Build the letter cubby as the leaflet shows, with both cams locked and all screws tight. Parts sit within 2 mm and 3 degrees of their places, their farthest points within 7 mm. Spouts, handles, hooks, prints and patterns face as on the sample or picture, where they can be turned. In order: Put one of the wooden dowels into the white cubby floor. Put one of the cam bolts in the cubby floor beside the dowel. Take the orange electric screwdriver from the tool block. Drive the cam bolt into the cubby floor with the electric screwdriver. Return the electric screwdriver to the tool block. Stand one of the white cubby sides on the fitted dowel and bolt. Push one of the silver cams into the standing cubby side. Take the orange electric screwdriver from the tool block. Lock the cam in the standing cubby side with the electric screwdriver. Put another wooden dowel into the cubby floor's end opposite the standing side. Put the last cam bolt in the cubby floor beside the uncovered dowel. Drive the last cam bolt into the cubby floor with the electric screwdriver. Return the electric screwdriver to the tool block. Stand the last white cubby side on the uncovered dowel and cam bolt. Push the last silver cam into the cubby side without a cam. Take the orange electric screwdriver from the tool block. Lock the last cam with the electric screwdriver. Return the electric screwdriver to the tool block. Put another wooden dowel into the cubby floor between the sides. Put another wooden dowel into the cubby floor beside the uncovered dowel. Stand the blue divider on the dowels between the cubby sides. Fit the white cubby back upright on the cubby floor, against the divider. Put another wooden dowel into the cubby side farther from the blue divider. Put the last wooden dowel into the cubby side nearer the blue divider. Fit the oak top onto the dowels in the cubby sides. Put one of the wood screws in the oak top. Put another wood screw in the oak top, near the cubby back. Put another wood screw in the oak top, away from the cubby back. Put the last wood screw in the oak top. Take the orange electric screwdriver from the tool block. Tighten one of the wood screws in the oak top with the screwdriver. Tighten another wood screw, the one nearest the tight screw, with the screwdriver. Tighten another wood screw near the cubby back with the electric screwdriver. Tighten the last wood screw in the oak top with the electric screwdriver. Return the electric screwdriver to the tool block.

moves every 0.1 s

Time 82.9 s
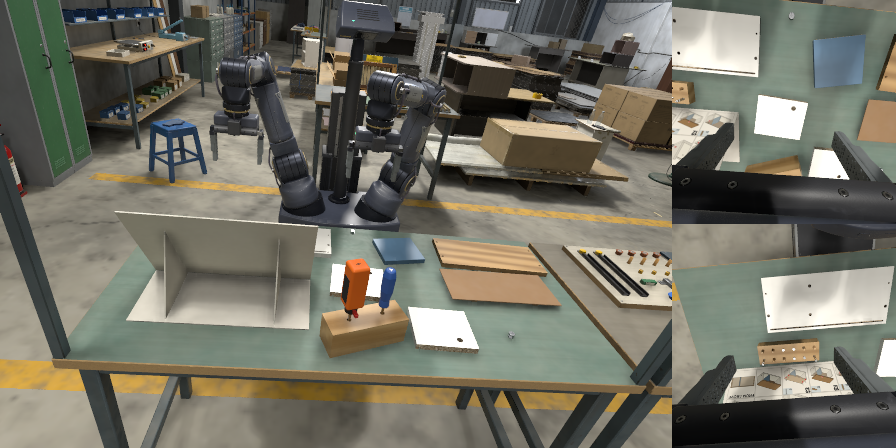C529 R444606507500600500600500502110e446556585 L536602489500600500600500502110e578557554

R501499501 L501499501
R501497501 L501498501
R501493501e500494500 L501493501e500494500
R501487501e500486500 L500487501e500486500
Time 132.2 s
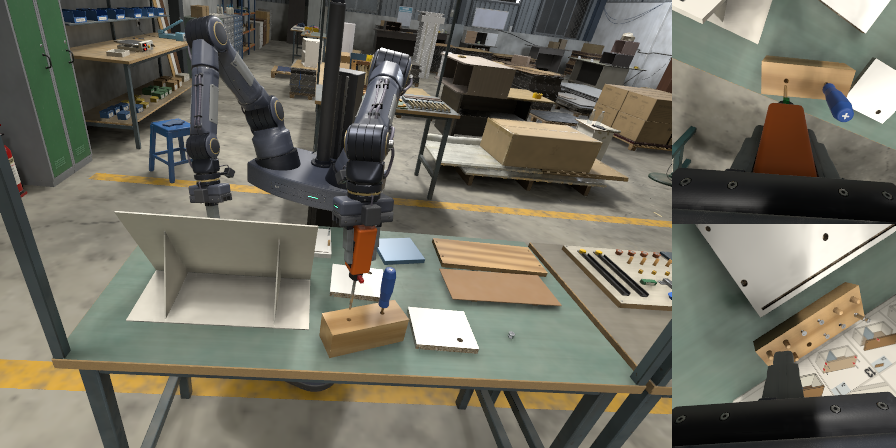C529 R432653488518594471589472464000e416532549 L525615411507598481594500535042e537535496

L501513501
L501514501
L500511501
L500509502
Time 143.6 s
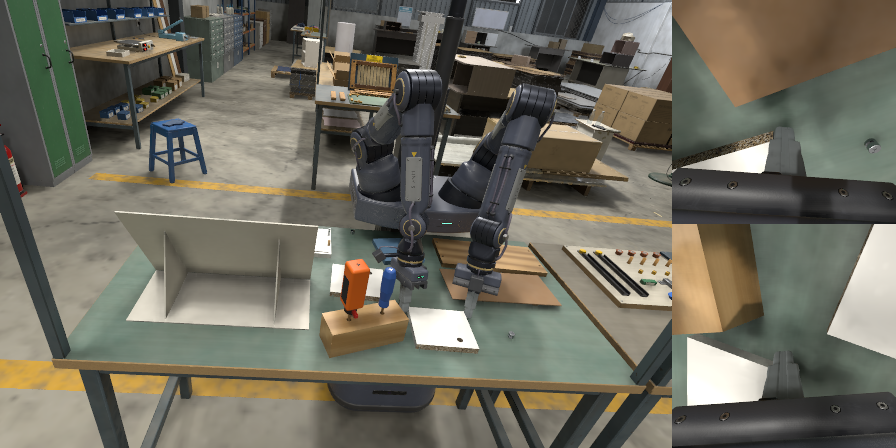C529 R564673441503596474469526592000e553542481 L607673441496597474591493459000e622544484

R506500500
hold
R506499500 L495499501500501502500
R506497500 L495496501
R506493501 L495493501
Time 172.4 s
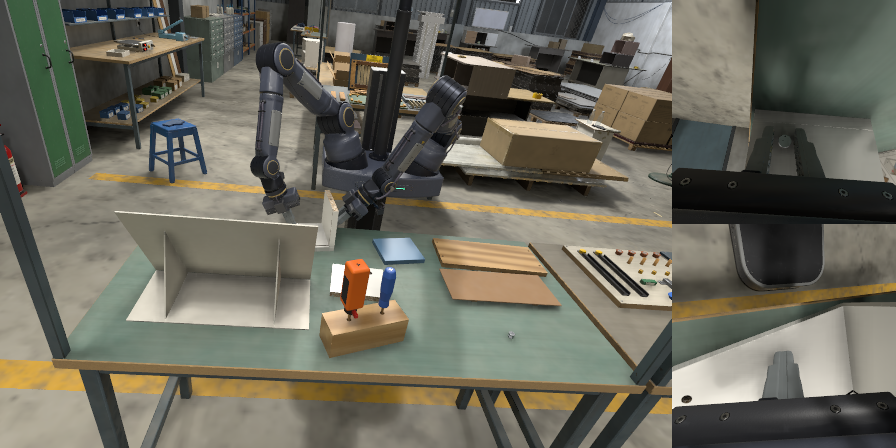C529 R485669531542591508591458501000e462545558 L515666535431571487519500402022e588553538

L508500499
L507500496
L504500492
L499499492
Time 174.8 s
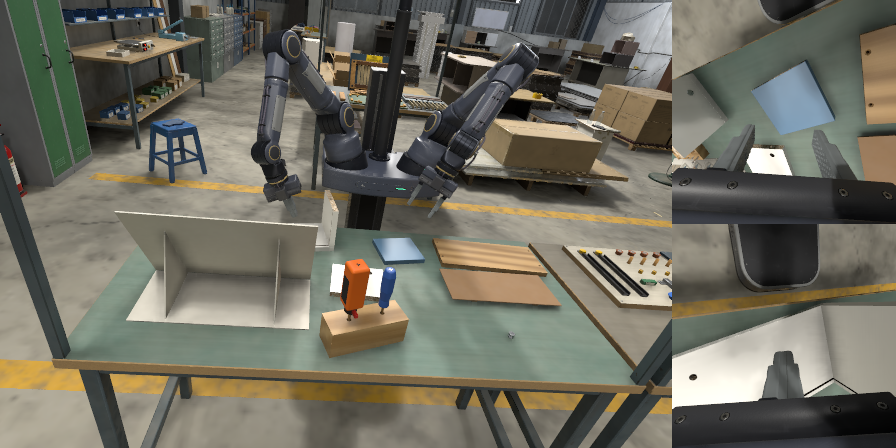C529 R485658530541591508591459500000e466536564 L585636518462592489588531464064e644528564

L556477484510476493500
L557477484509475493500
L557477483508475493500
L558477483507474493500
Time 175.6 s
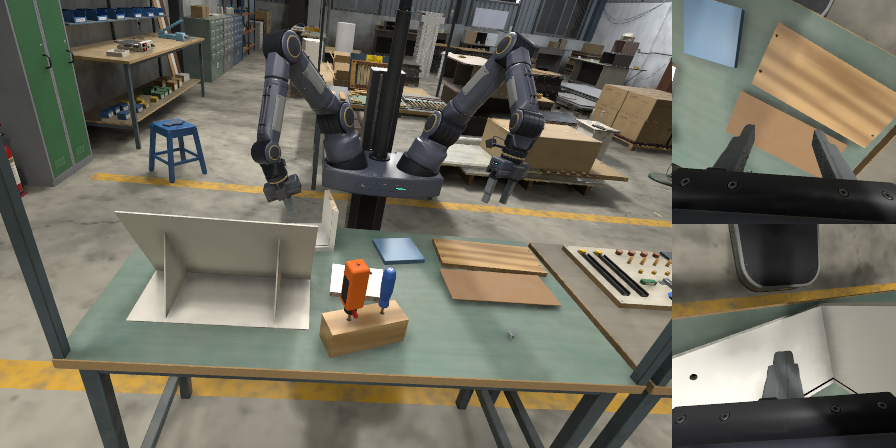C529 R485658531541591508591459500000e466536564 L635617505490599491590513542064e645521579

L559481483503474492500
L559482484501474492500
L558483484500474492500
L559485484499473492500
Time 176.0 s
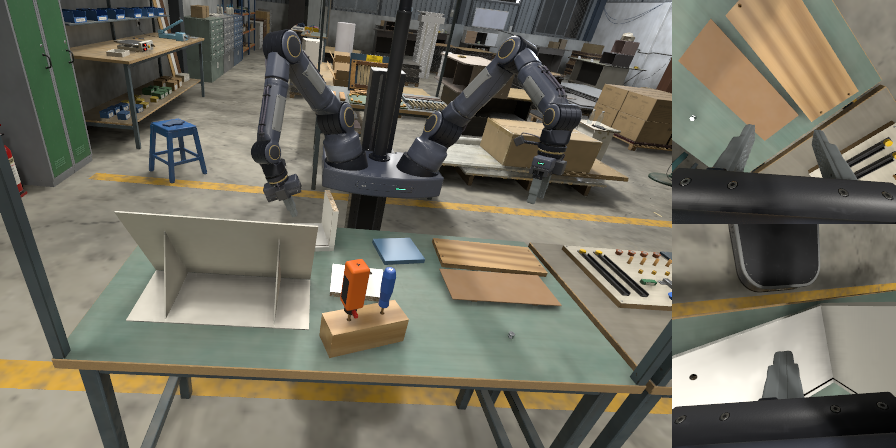C529 R485658531541591508591459500000e466536564 L661609498505600492567502574064e646523576

L561487483498473492500
L558489484498475493500
L552492487497478493500
L539496490497484494500
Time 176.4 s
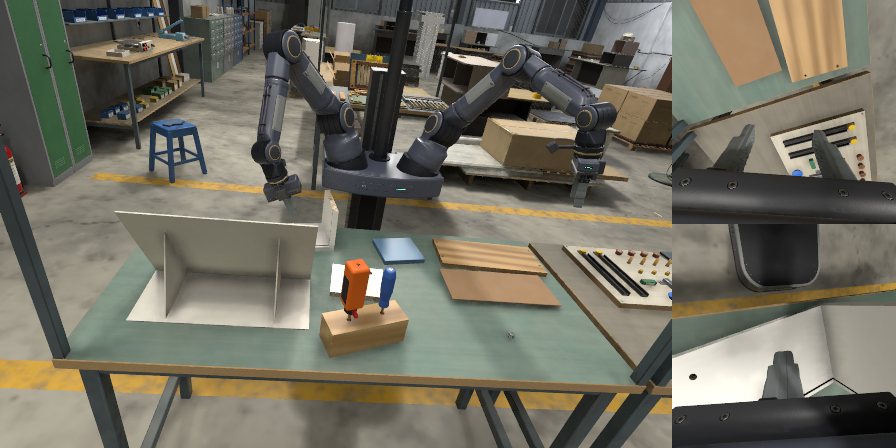C529 R485658530541591508591459500000e466536564 L685605492518598493537500593064e648527568

L522498495498491497500
hold
hold
hold
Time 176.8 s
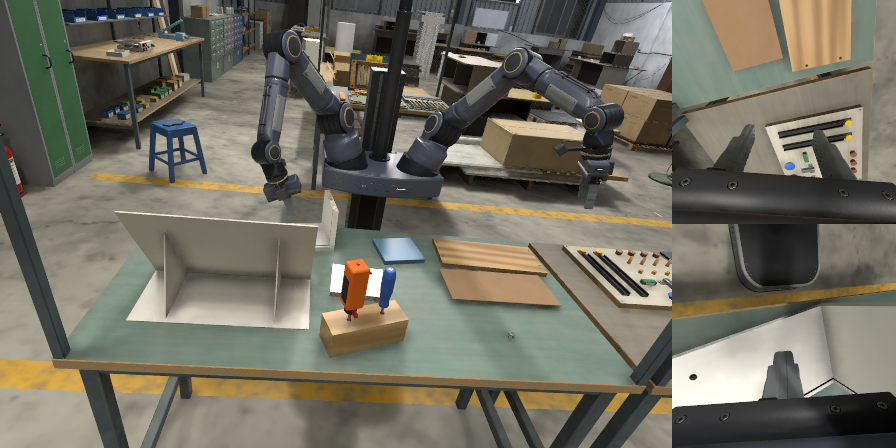C529 R485658531541591508591459500000e466536564 L688605491519598493532500595064e649529566

hold
hold
hold
R499500500 L499500501
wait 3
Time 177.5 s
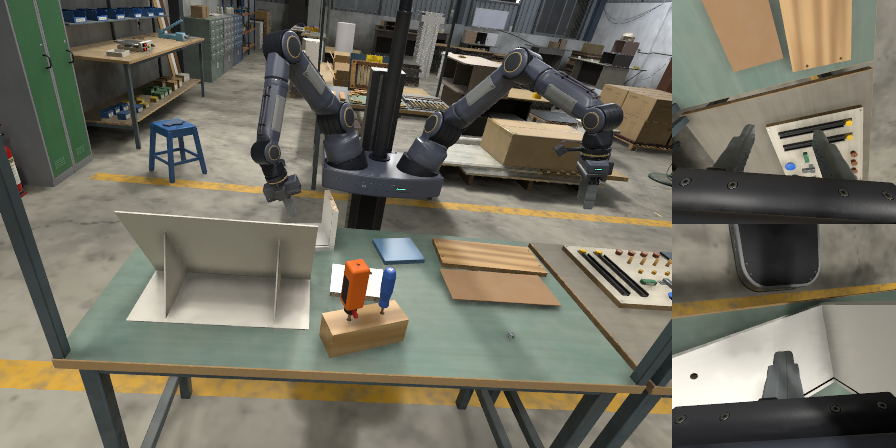C529 R485658530541591508591459500000e466536564 L688605491519598493532500595064e648529566

B501500497
B503500490
R500500501 B506499480
B509499469
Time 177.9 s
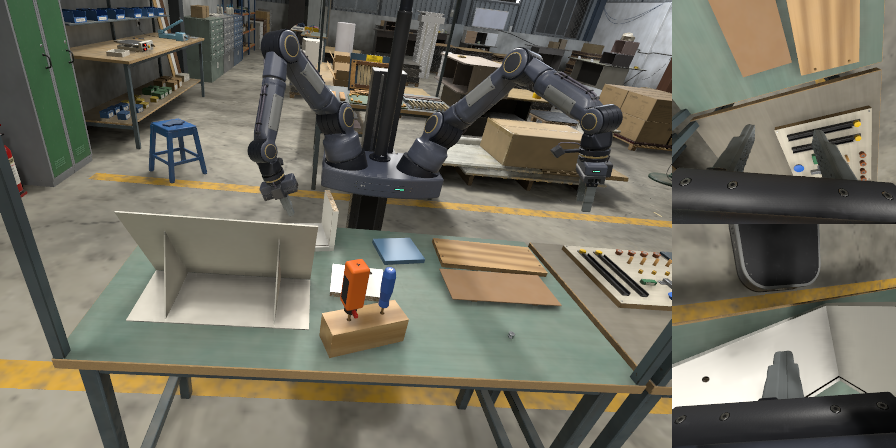C529 R481658532541591506591459497000e464536566 L683605484519598492536500593064e647529562

B512498459
B514498450
B516497442
B518497435
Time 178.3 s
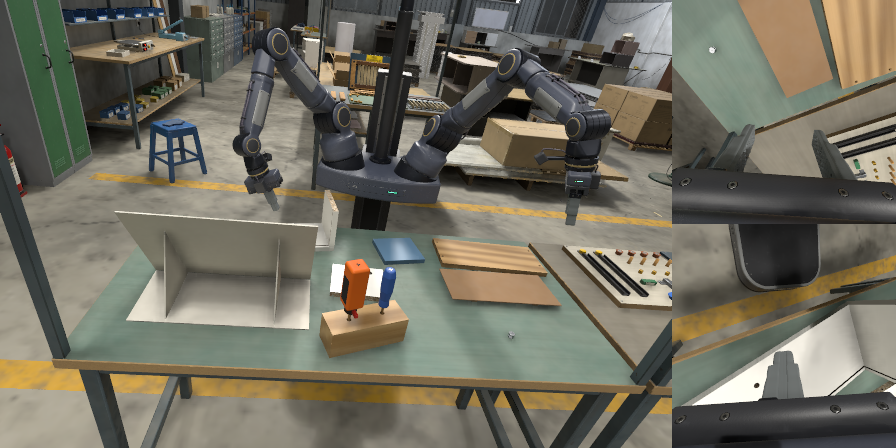C529 R467658540542591499589459482000e456536575 L658606460518598489551500586064e636529544

B521497428
B522496424
B523496421
L499499501500500499500 B522496422
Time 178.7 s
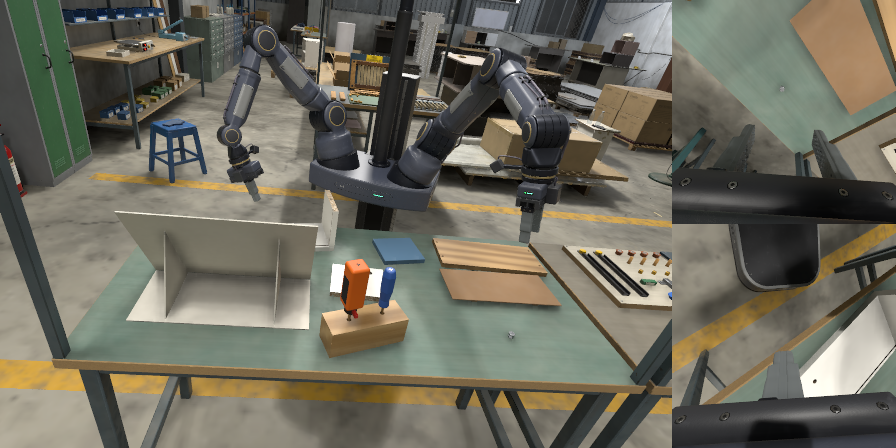C529 R449658554541591490583459462000e447536591 L617606433515598486569500572064e615529520

B522496420
B521496424
B521496426
B520497431
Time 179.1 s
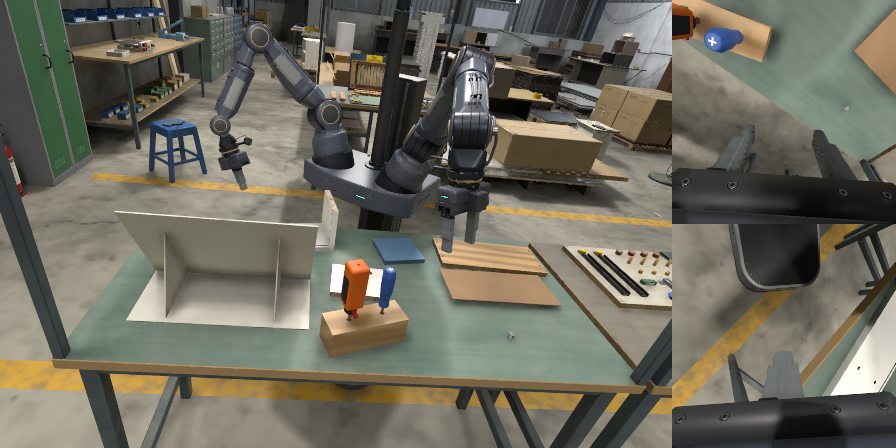C529 R435658573537591481572459444000e441536609 L570606416512598483584499555064e588529502

B518497436
L501499501 B516498444
B514498453
B511498462
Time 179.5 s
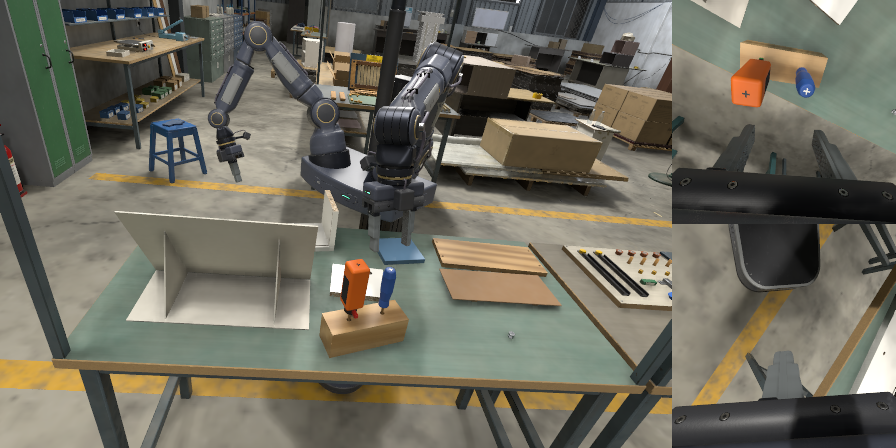C529 R427658589533591475561459433000e440536626 L533605411509598481592499539064e562529491

B508499471
B505500482
hold
hold
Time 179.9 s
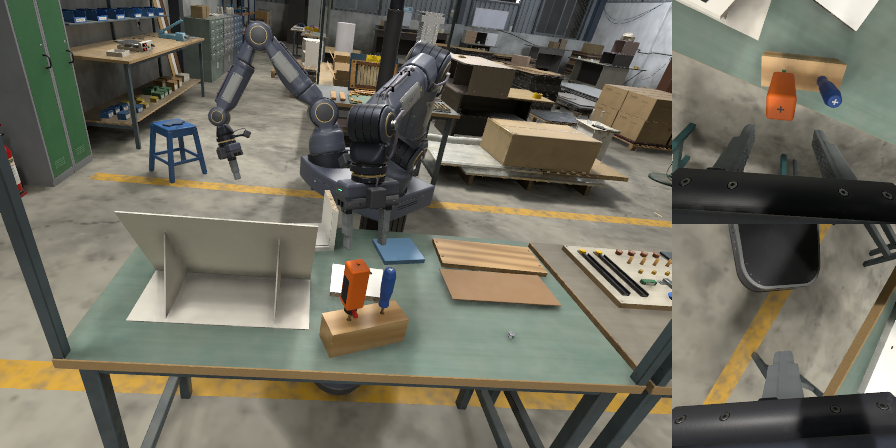C529 R426658592532591474559459431000e440536628 L526605411508598481593499536064e558529489

hold
hold
hold
L498510501
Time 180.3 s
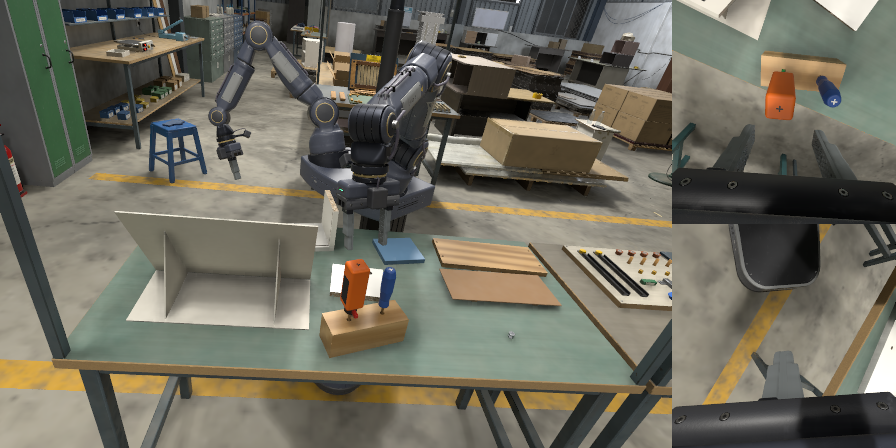C529 R426658592532591474559459431000e440536628 L526606411508598480593500536064e558529489

L496518501500501500500
L497514501
hold
L501499501500500501500
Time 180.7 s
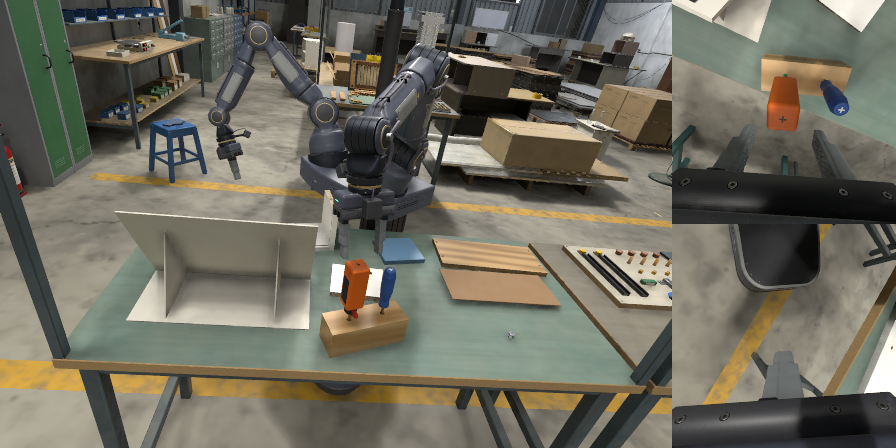C529 R426658592532591474559459431000e440536628 L525611411508598481593499535064e557530488

hold
hold
L500513500501500500500
L499527499502500500500
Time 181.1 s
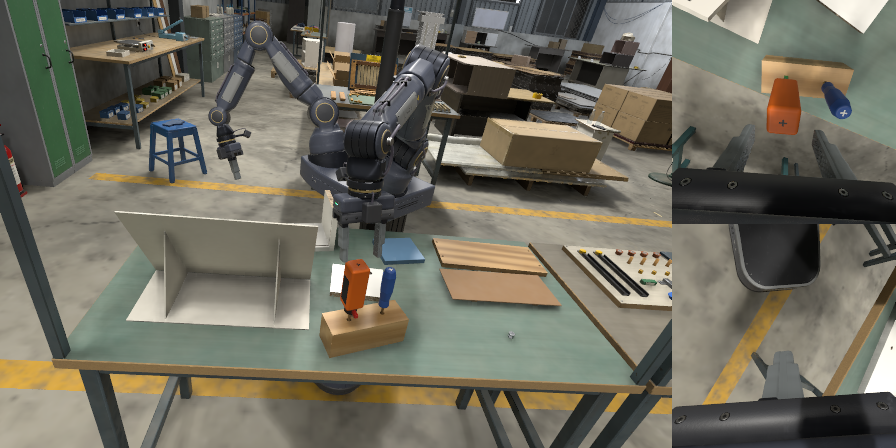C529 R426658592532591474559459431000e440536628 L525615411507598482593500536064e557531487

L500534499
L501537499
L501536501500500500500
L501534501
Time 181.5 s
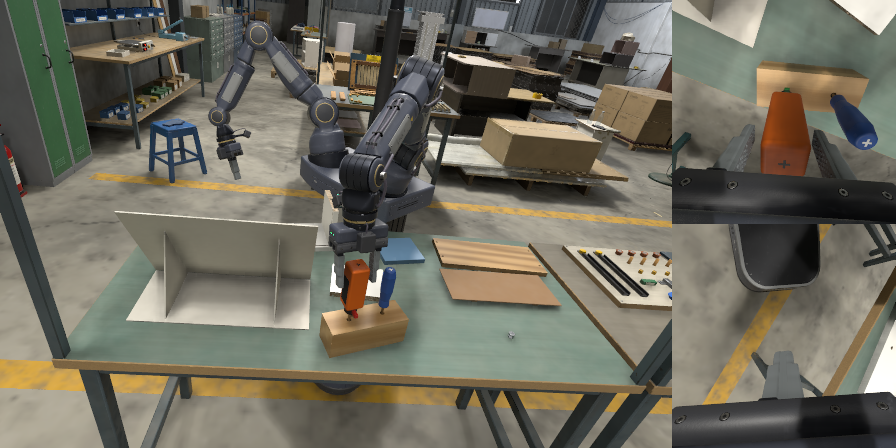C529 R426658592532591474559459431000e440536628 L525631410508598483594499535064e554536483

L501527501
L501518501
L501509501
hold
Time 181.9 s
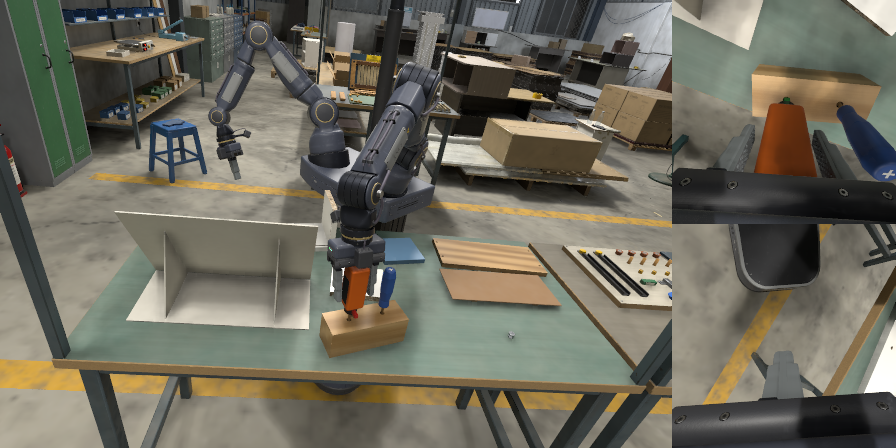C529 R426658592532591474559459431000e440536628 L525638410508598483593499536064e552540480

hold
L501499500500500500460
L501499500500500500460
L501499501500500500460
hold
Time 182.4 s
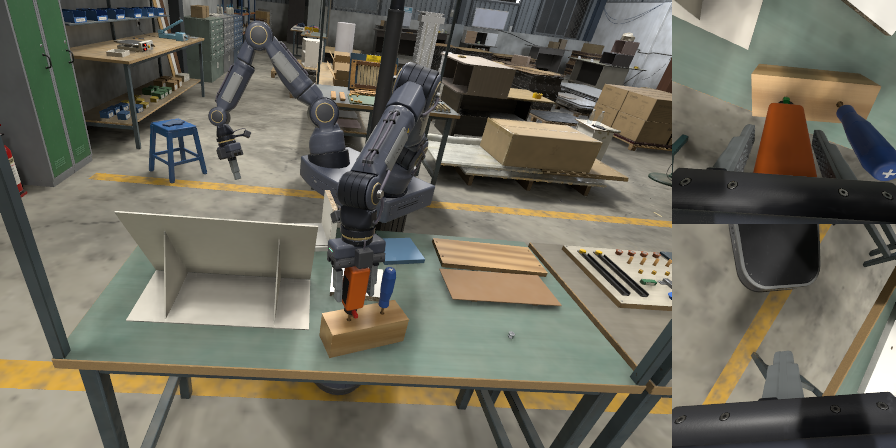C529 R426658592532591474559459431000e440536628 L525638410508598483593499536064e552540480

hold
L500499500500500500460
L500499500500500500460
L500499501500500500490
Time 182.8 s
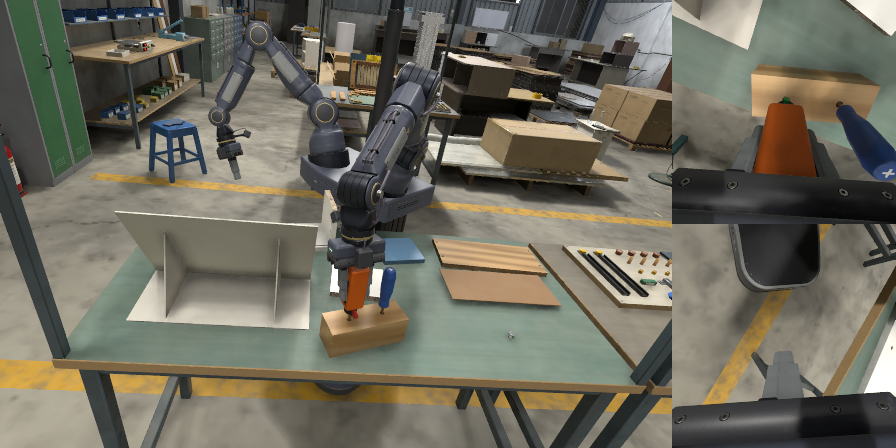C529 R426658592532591474559459431000e440536628 L525638410508598483593499536042e552540480

L500499501500500500490
L501499501500500500490
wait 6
L501499500
hold
hold
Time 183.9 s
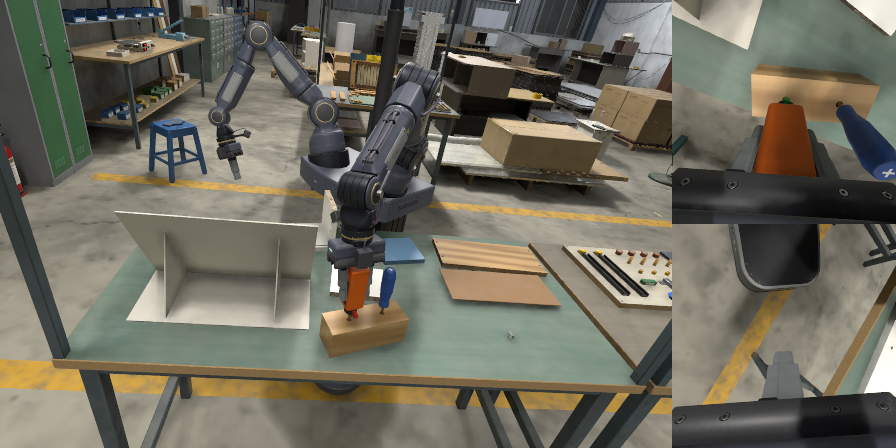C529 R426658592532591474559459431000e440536628 L525638410508598483593498536042e552540480

R506499488 L501485501
R512499475 L501471501
R517499464 L501463501
R520500457 L501463502
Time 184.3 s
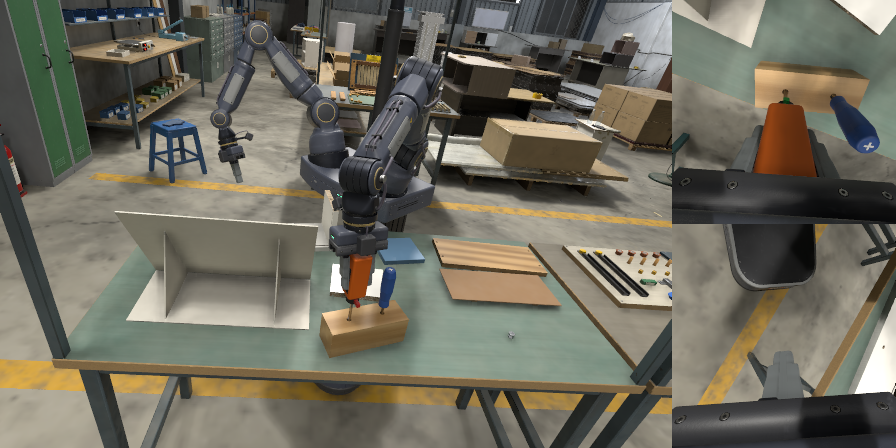C529 R431658582533591474559459431000e440536623 L525628410508598483593499536042e554536483

R521500454 L499465511
R521499454 L496469522
R521499455 L493481538
R520499456 L490494551500500501500
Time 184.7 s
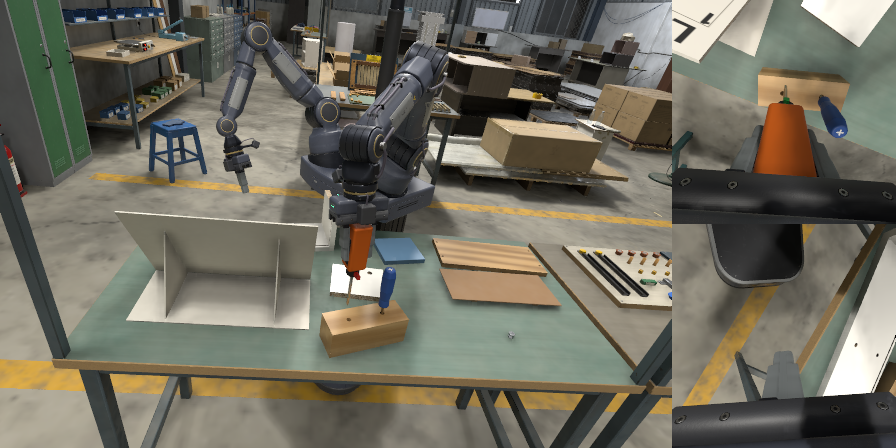C529 R440658562532591474559459430000e440536611 L523616419508598483593499536042e557528491

R517499463 L489503556502499503500
R512499473 L489505554506499507500
R507500485 L488506551511498513500
L487506548516497519500
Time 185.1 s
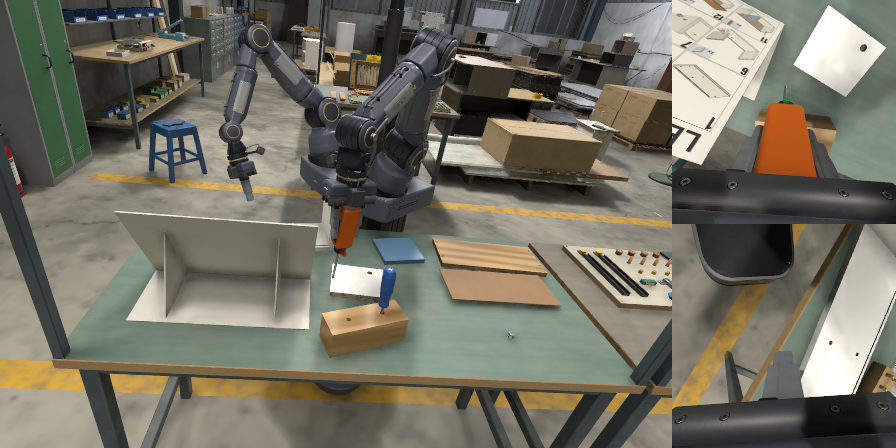C529 R446658549533591474559459430000e441537602 L517619442497600491593506537042e563521500

L487506547519497522500
L486505547519497522500
R501499501 L486504546519497522500
L486503546520497522500
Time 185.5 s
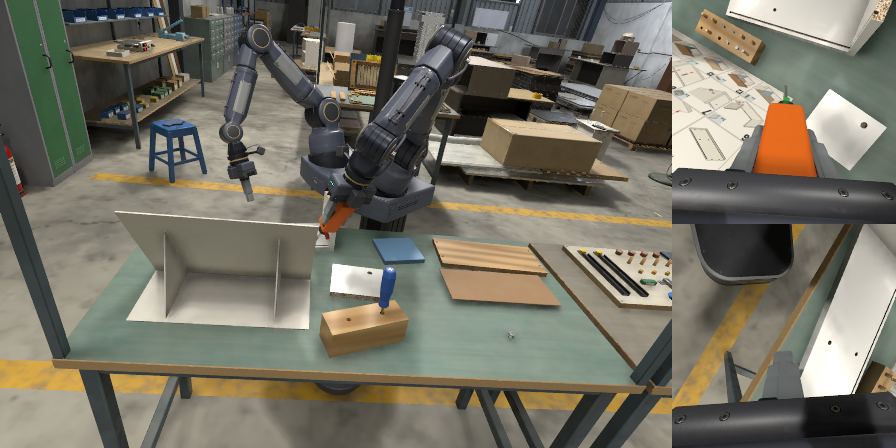C529 R446658549532591474559459431000e441537603 L511622462465592516586524546042e572521501

L487502545520497521500
L488502545520497520500
L488501546521498521500
L488500545521498521500e508516477
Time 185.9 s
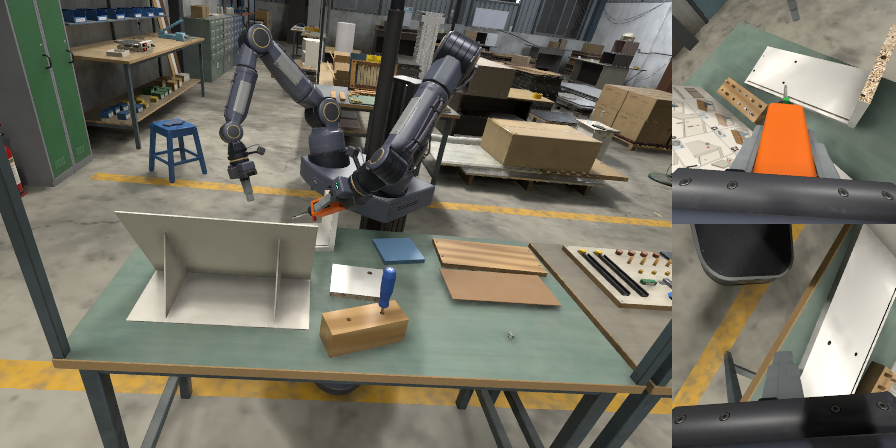C529 R446658549532591474559459431000e441537603 L505623482439569538575534558042e576523497

L488499545521498521500
L490497542520499520500
L491496537518499517500
L493496528514499513500
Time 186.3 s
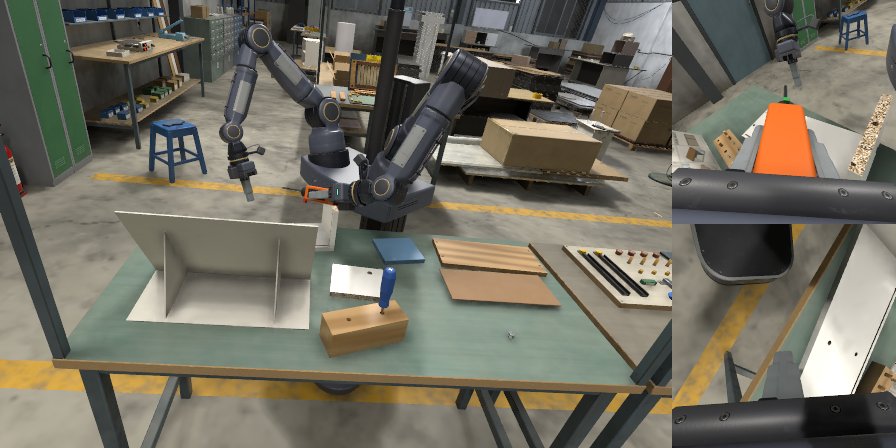C529 R446658549532591474559459431000e440537603 L500623500423536552563535569042e578533485

L497497517508500508500
hold
hold
hold
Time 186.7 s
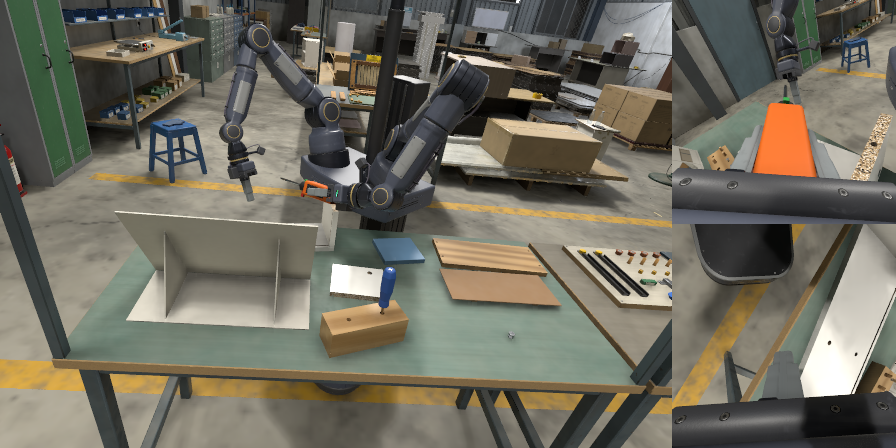C529 R446658549532591474559459431000e440537603 L499622504421527554561535571042e579536482

B499499502
B498497510
B495493520
B493488532
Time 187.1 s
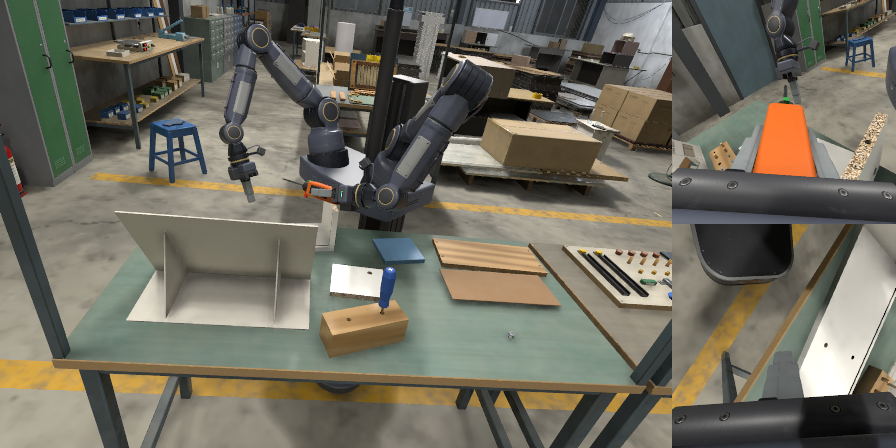C529 R447658547534591475562459433000e440537601 L502623504418527551558535574042e582536485

B491484541
B489482550
B487479559
B486476566
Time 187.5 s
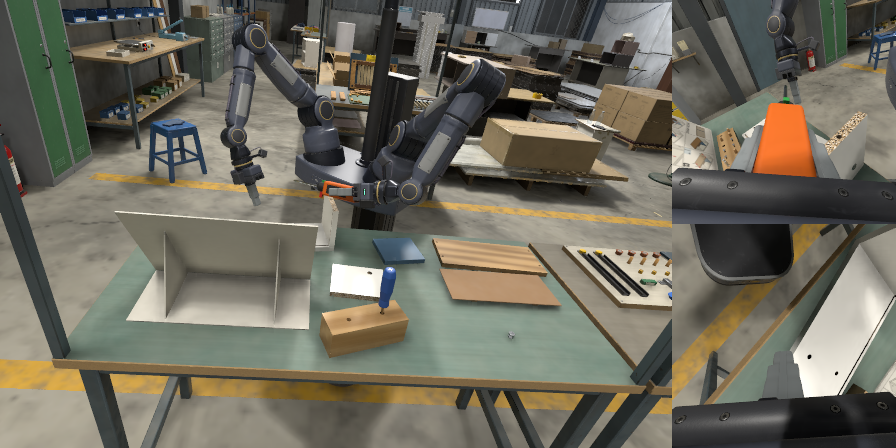C529 R454658542537591481572459444000e438537594 L515623508411527537545535582042e595536500

B485474570
B484472575
B483471579
B484471578
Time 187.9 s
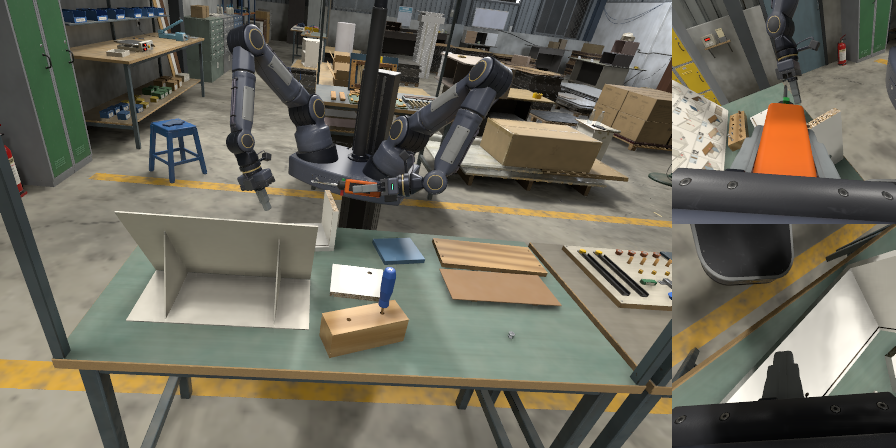C529 R464658536541591490583459462000e436537583 L531622517405527516525535590042e611536527

B484471578
R499500500500500499500 B484472577
B485474572
B486476566
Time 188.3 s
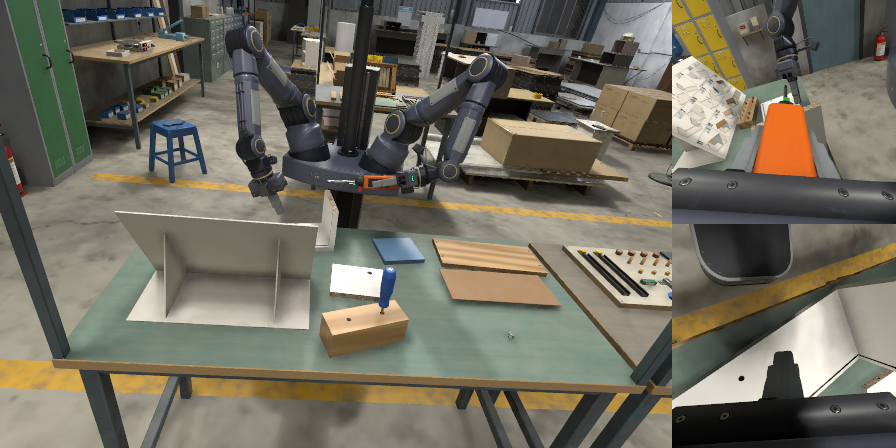C529 R475658532542591499589458482000e437537572 L545622529404527494504535594042e620536557

B487478561
B488480555
B490483546
B492487534
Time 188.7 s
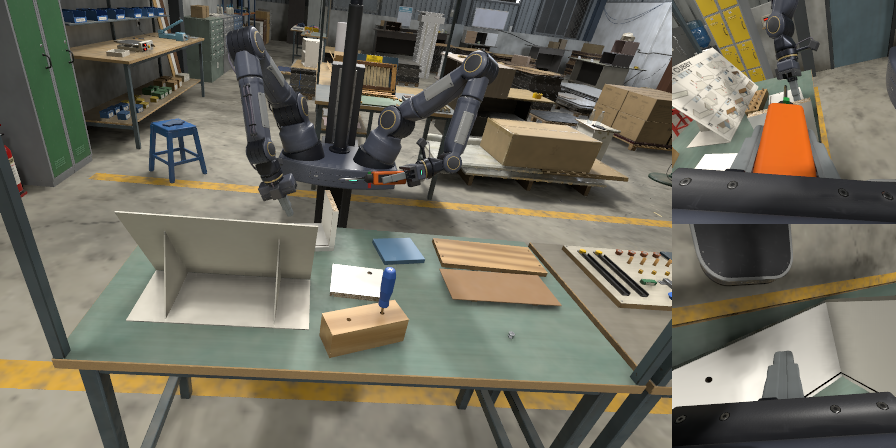C529 R482658531542591506591458496000e439537564 L552622538406527479489535593042e623536580

B494491526
B496495515
hold
hold
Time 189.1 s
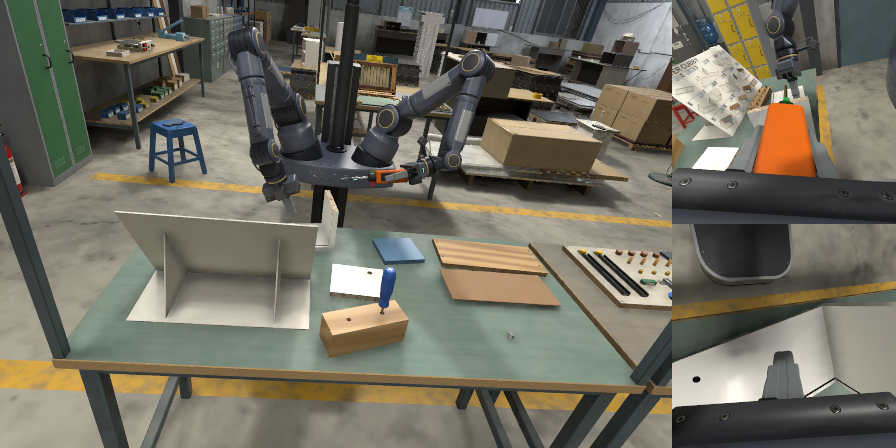C529 R484658531542591508591458499000e440537562 L554623541407527476486535593042e622536587

hold
hold
hold
R501509501 L505514502
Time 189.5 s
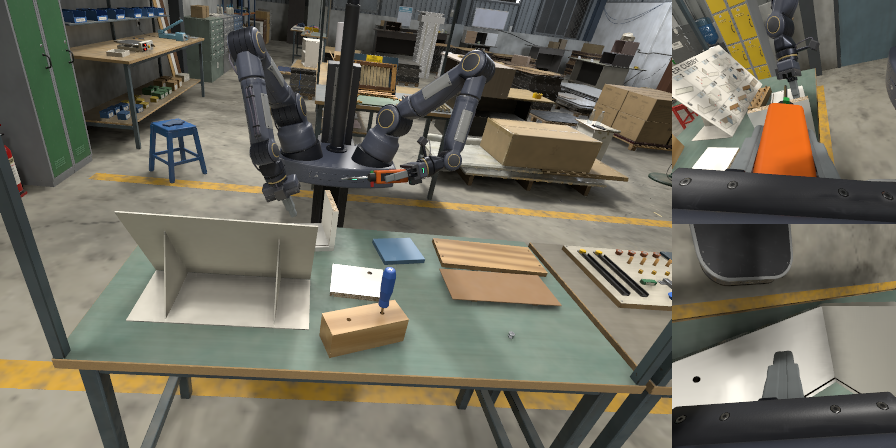C529 R484658531542591508591458499000e440537562 L554623541407527476486535593042e622536587

R502517500500499500500 L511530503
R502513499 L513545502
L509552502
L502555502
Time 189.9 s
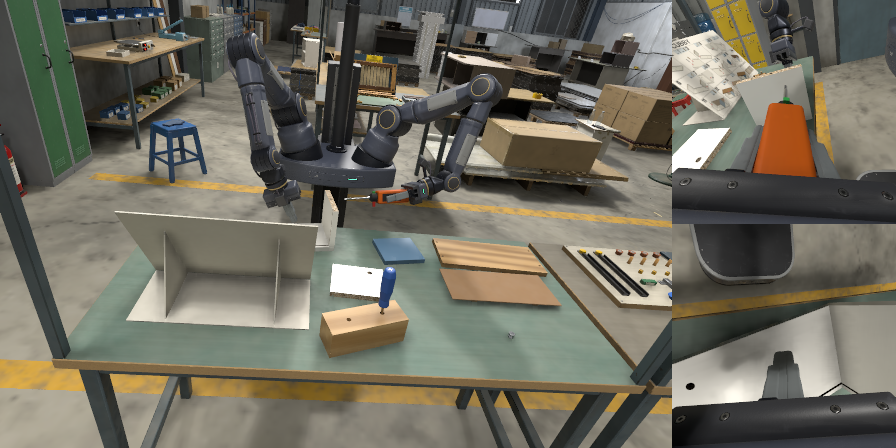C529 R485663531542591508591458500000e440541558 L558644542407527476486535593042e631552579

L496554501500499500500
R499500501 L491545499
L488534499
L491518500
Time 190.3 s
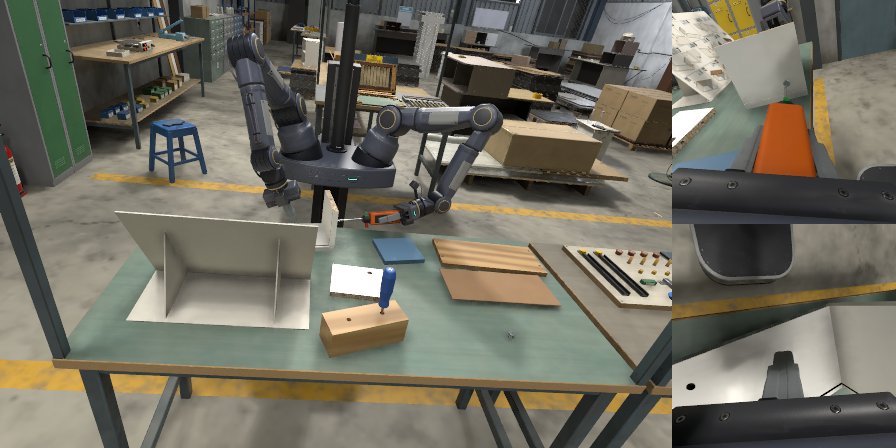C529 R485663531542591508591458500000e440541558 L554662541407526475485535593042e635573571

hold
hold
L500498501
R500501501 L500499501501500500500
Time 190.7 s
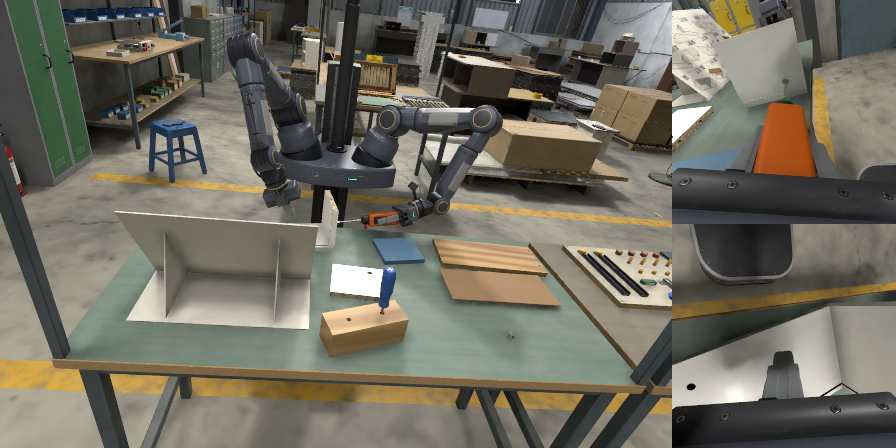C529 R485663531542591508591458500000e440541558 L554662541407527475485535593042e635574570

R500506501 L498499500
R499512501499500500500 L495499500
R499513500 L494499500
R500511501 L494499500
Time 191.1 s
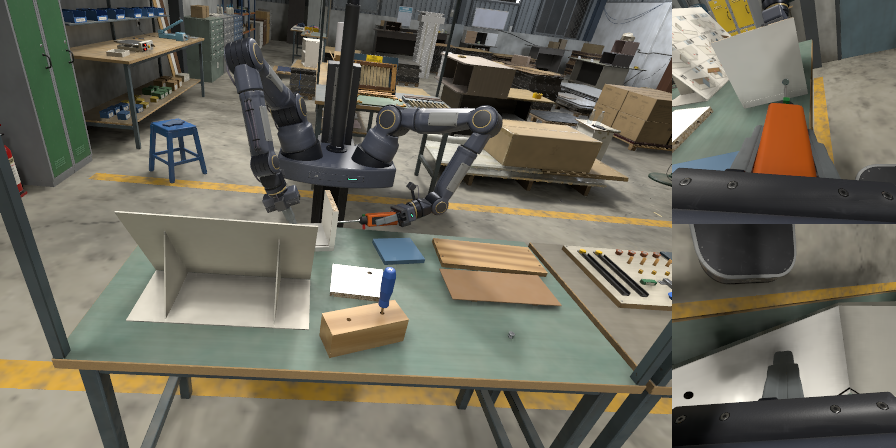C529 R485668531542591508591458500000e440544556 L552663541407527475485534593042e635575570

R500510501 L495499500
R500509501 L495499500
R499510500 L494499500
R499513500 L494500499
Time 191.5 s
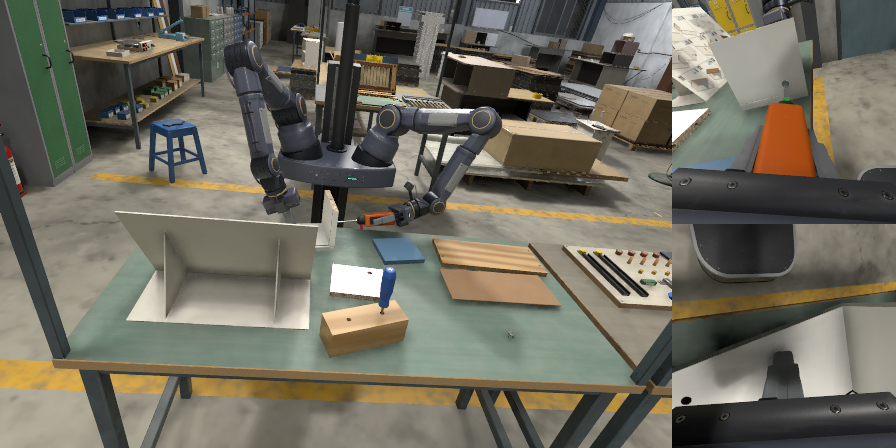C529 R485669531542590507591458500000e439546555 L550663541407527475485534593042e635576569

R499514500 L494500499
L495499499
L495499499
L495499499
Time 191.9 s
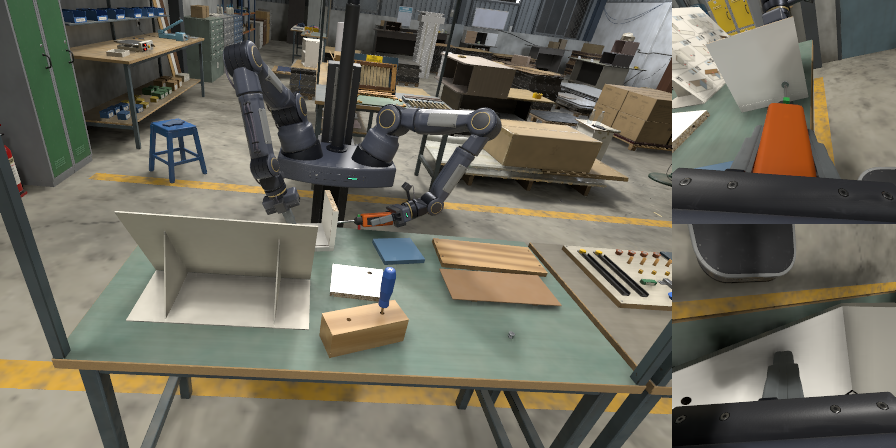C529 R485669531542590507590457501000e439546555 L548663540407527475485534593042e634577568

L494499499
L494498499
hold
hold
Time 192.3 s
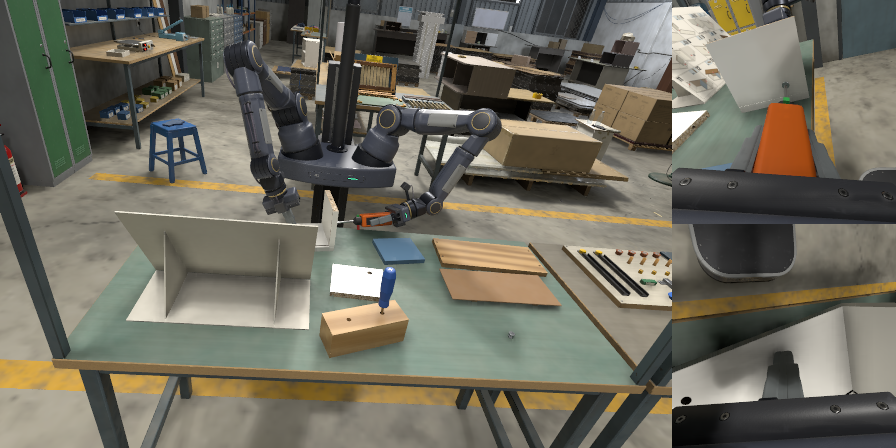C529 R485669531542590507591458501000e439546555 L547663540407527475485534593042e634577568

L500499500
L504498501
hold
L499499500
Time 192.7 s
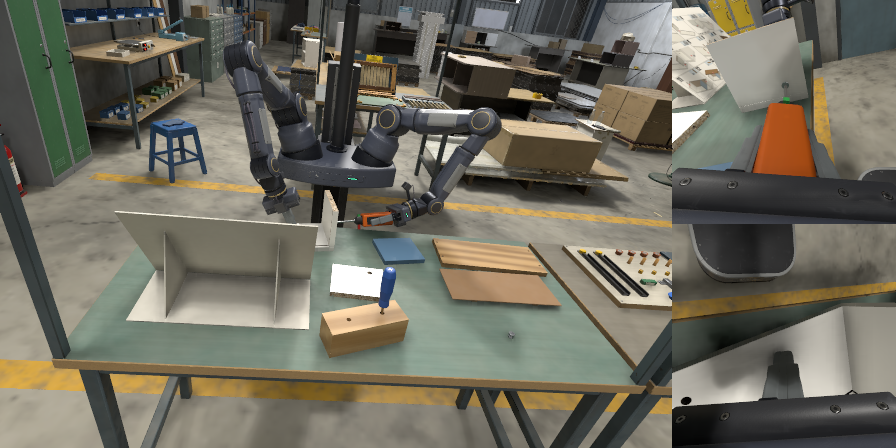C529 R485669531542590507590457501000e439546555 L548663540407527475485534593042e634576568

L496500499
L495499499
hold
L497499500
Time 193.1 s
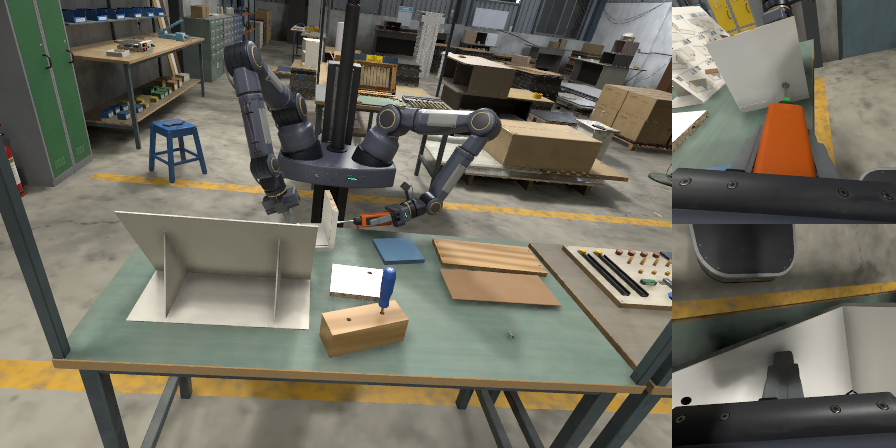C529 R485669531542590507591457501000e439546555 L547663540407527475485534593042e634577568

hold
L498499500
hold
L495499500
L492499499
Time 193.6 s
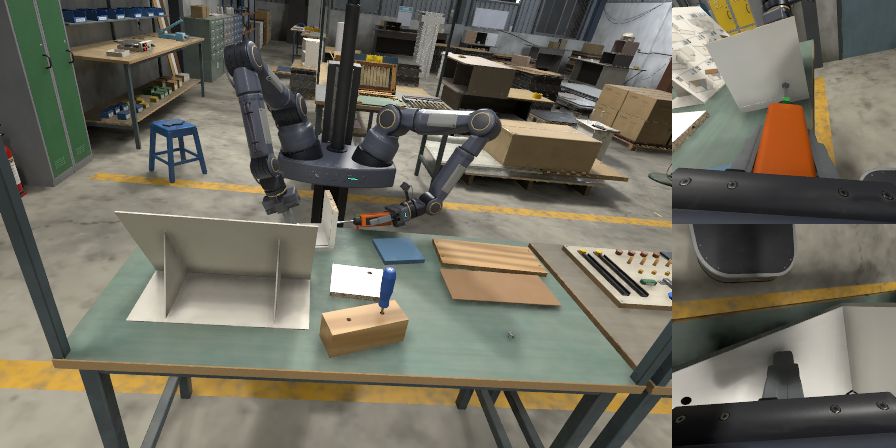C529 R485669531542590507591458501000e439546555 L547663540407527475485534593042e634577568

L489499499
L487500498
R501514501 L487500498
R504514506502499500500
